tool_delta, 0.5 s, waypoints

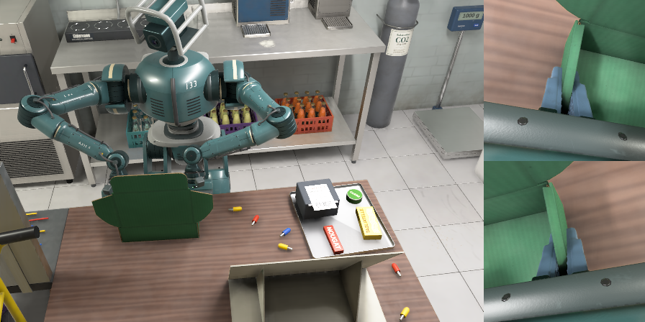R -390 1097 992, 4 86 -51, -100 0 -7, 8. L -151 1091 1014, 4 85 -53, -100 0 -7, 8. Base. Camera 1132, 0 64 77, 100 0 0

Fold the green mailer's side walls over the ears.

R504501496500499501492 L504499497500500500492 B500500500
